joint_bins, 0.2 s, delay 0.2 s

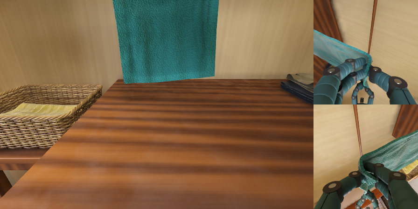R joints 106 76 -36 112 -97 59 46, 573 -101 1235, 70 60 -38, -46 -1 -89, 0, tips 0 -5 146, 12 4 147, -12 7 149. L joints 94 48 -3 112 -114 90 38, 567 98 1241, 69 -62 -36, 46 0 89, 0, tips 0 3 146, 12 -8 147, -12 -5 146. Torso joints 396. Base. Head 0 24. Camera 190 0 956, 91 0 -41, 0 -100 0

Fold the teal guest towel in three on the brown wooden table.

128 128 128 128 128 128 128 0 128 128 128 128 128 128 128 128 128 131 152 108 128 143 103 137 0 128 128 128 128 128 128 128 128 128 128 128 128 128 128 128
